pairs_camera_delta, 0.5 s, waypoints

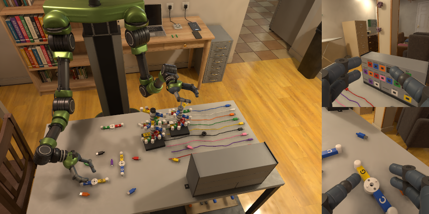R -360 340 1064, 74 67 6, -38 49 -78, 44, tips 0 -31 145, 12 30 147, -12 30 146. L 160 -50 1083, 73 51 -45, -68 61 -41, 43, tips 0 31 145, 12 -30 146, -12 -30 146. Base. Camera 1837, 2 -70 -72

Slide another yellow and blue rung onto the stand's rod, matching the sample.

R: position x=+13 y=+37 z=+29 rotation rx=-0.1 ry=-0.7 rz=-0.1 grip=-1 thumb thumb_x=+0 thumb_y=+0 thumb_z=+0 index index_x=+0 index_y=+0 index_z=+0 middle middle_x=+0 middle_y=+0 middle_z=+0 | L: position x=+0 y=+0 z=+0 rotation rx=-0.1 ry=+0.0 rz=+0.0 grip=+1 thumb thumb_x=+0 thumb_y=+0 thumb_z=+0 index index_x=+0 index_y=+0 index_z=+0 middle middle_x=+0 middle_y=+1 middle_z=+0 | base forward=+0 left=+0 turn_left=+0.0
